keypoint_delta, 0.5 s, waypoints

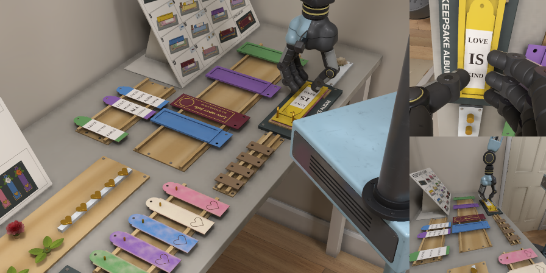R 245 795 1291, 0 100 0, -86 0 50, 20, tips 0 -23 176, 30 20 178, 0 20 178, -30 21 178. Camera 853, 0 60 80, 100 1 0

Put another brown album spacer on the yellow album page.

R442475408501499524500499473t500502500i500499500m500499500r500499500
